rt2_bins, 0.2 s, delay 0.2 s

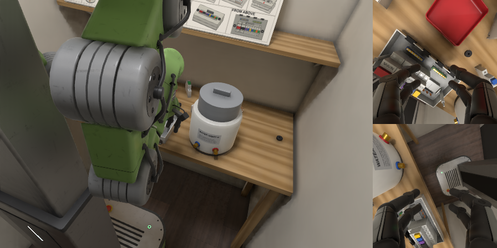R 218 -169 917, 0 0 -100, -94 34 0, 58, tips 19 -37 146, 18 37 146, -18 37 147, -18 -37 146. L 425 -21 902, 7 -3 -100, 63 -77 7, 58, tips 18 37 146, 18 -36 147, -18 -38 147, -18 38 147. Base. Camera -254 -379 1442, 70 20 -68, 35 -93 8

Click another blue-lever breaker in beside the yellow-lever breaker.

0 127 126 128 127 128 127 137 128 128 128 128 128 128 128 128 128 128 128 128 149 93 124 132 121 82 138 128 128 128 128 128 128 128 128 128 128 128 128 128 128 128
